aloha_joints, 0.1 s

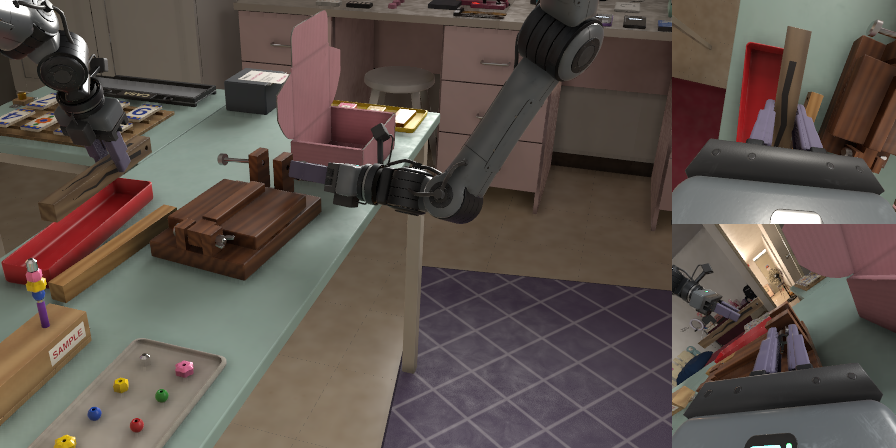R joints 26 15 -114 54 62 13 -97, 397 36 85, 66 75 0, 69 -61 -39, 15. L joints 12 62 -39 100 -45 -23 -117, 435 348 125, 33 -21 -92, -53 -85 0, 27. Torso joints 727. Base. Camera -801 286 624, 86 -22 -47, -26 -97 -1
[0.201, 1.075, -0.678, 1.739, -0.786, -0.404, -2.044, 0.29, 0.447, 0.261, -1.981, 0.948, 1.088, 0.226, -1.686, 0.16, 0.727, 0.000, 0.000, 0.000]

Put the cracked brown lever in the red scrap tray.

[0.207, 1.041, -0.695, 1.574, -0.727, -0.327, -2.145, 0.00, 0.447, 0.261, -1.981, 0.948, 1.088, 0.226, -1.686, 0.00, 0.727, 0.000, 0.000, 0.000]
